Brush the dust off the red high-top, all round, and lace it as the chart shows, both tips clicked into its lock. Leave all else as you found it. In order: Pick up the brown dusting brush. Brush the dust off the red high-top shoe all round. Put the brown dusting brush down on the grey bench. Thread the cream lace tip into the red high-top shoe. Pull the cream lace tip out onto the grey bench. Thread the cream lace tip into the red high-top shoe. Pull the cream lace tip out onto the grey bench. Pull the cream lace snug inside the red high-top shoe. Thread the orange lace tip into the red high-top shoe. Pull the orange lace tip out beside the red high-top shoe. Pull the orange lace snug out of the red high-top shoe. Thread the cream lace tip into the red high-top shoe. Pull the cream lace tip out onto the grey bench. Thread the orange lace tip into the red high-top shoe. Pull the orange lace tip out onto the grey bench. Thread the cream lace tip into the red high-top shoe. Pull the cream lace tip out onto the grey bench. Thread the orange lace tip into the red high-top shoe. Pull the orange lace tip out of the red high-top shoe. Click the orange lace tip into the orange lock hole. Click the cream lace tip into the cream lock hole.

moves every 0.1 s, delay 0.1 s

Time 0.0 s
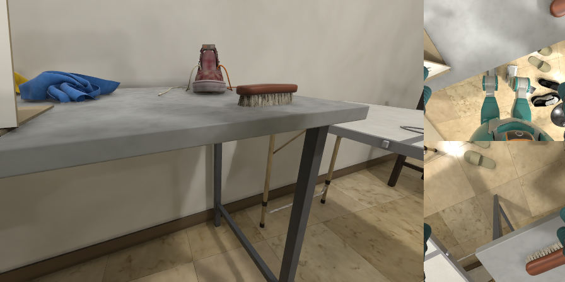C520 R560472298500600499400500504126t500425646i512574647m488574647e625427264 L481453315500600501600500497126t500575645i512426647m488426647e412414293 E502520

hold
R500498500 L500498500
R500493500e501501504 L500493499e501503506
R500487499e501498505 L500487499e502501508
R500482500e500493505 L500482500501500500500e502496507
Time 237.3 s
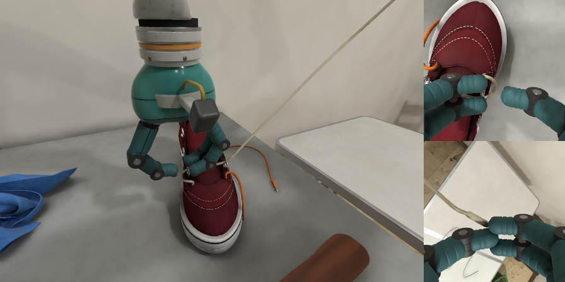C530 R592464336514587548533451580000t500495629i512503630m488503630e632441258 L491539304499600505409501458012t500515630i512486630m488486630e430448275 E488530

R516485505t500504498i500496498m500496498
R513489504t500502499i500498499m500498499
R507494503
R503497501
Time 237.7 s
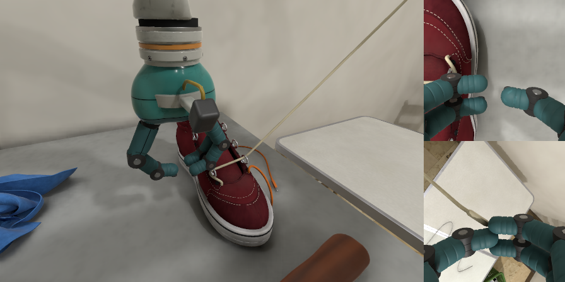C530 R599458338514587548533450580000t500495629i512503631m488502630e632440257 L491539304499600505409501458012t500515630i512486630m488486630e430448275 E488530

hold
hold
hold
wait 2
R497503499 L500496500
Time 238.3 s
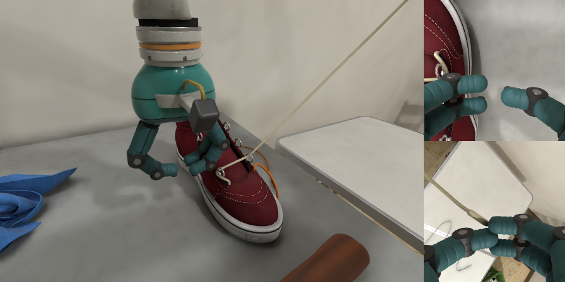C530 R600457339514587548533450580000t500495629i512503631m488502630e632440257 L491539304499600505409501458012t500515630i512486630m488486630e430448275 E488530

R493506498 L500491500
R491508498 L501486501
R492508498t500501499i500500499m500501500 L503484502
R495505499 L509486505
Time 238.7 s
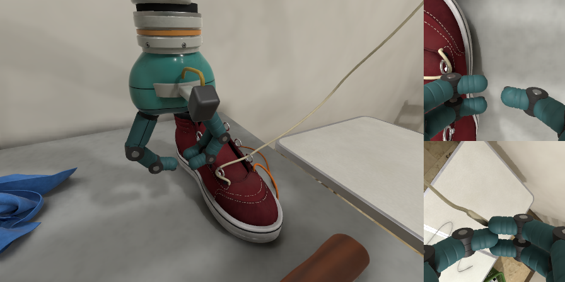C530 R597459338514587548533450580000t500495629i512503631m488502630e632440257 L491536304499600505409501458012t500515630i512486630m488486630e430446275 E488530

Rt500503498i500497498m500497499 L514491508
L518494510e518499503
L518496510
Rt500501499i500499499m500500499 L515497508
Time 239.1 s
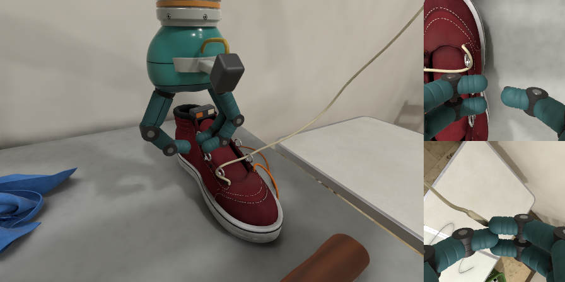C530 R596460338514587548533450580000t500495629i512503630m488502630e632441257 L497531307499600505409501458012t500515630i512486630m488486630e435445275 E488530

L510499505
L505499503
Rt500503498i500497498m500497498
hold
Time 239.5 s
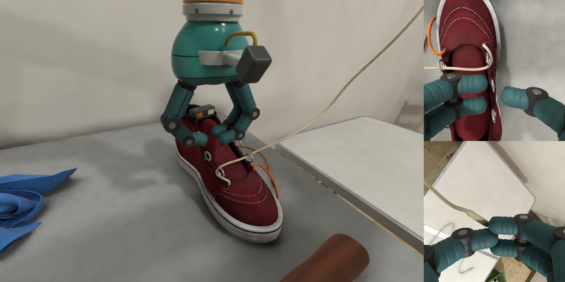C530 R596460338514587548533450580000t500495629i512503630m488503630e632441257 L501531309499600505409501458012t500515630i512486630m488486630e439446276 E488530

Rt500502499i500498499m500499500
hold
hold
Rt500503499m500498499 L502501501502509502500
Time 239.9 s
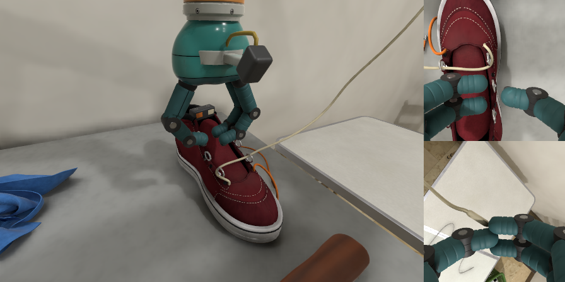C530 R596460338514587548533450580000t500495629i512503630m488503630e632441257 L501531309499600505409501458012t500515630i512486630m488486630e439446276 E488530

L505501500503519504500
L509502499504531507500e515497501
L511503499505542510500e520496500
L512504499505547513500e523497500
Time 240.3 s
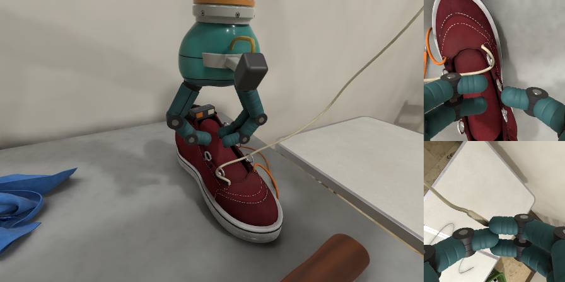C530 R596460338514587548533450580000t500495629i512503631m488503630e632441257 L503531310495599510401497483012t500515630i512486630m488486630e443445276 E488530

L512503500505548515500e524497499
Rt500503498i500497498 L512504499503547516500e525498499
L512503500502544517500e525497498
Rt500504497m500497498 L509503500501534514500
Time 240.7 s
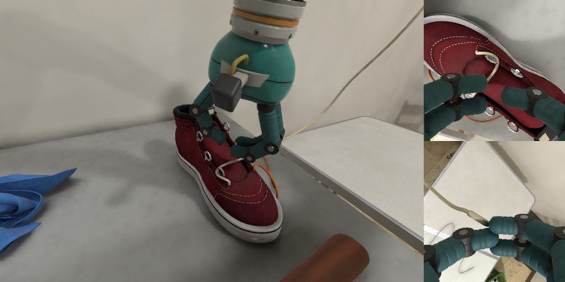C530 R596460338514587548533450580000t500495629i512503631m488503630e632441257 L508532310485596523417475549012t500515630i512486630m488486630e453444276 E488530

L507502499501523510500
L503501500500512505500
L501501500
L500500500500500500500
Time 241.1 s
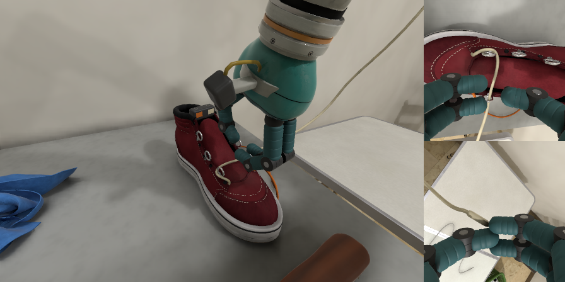C530 R596460338514587548533450580000t500495629i512503630m488503630e632441257 L511533310480593531445463575012t500515630i512486630m488486630e459444275 E488530

hold
L500500500
L499502501499501500500
L498506503497503499500
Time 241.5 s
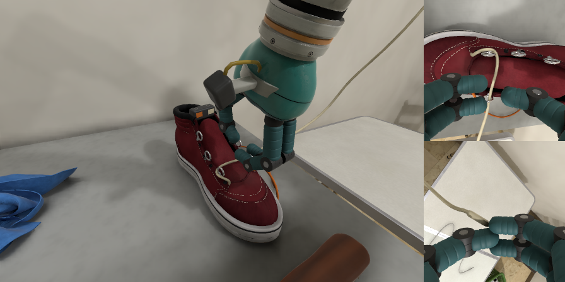C530 R596460338514587548533450580000t500495629i512503630m488503630e632441257 L511533310480593531446463575012t500515630i512486630m488486630e459444275 E488530

L497510504495505498500
L497513505494505498500
L497512505495504499500
L498511504496504499500
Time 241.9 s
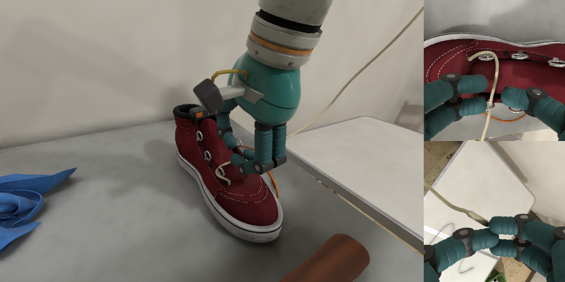C530 R596460338514587548533450580000t500495629i512503630m488503630e632441257 L510537311484595526450469581012t500515630i512486630m488486630e456448277 E488530

L498510502
L498509502
L499506502
L500504501
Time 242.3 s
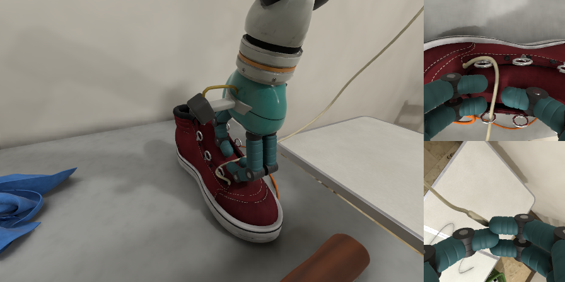C530 R596460338514587548533450580000t500495629i512503630m488503630e632441257 L509541312485596523452472583012t500515630i512486630m488486630e455451277 E488530

L500502500
hold
hold
Lt500495500i500505500m500505500
hold
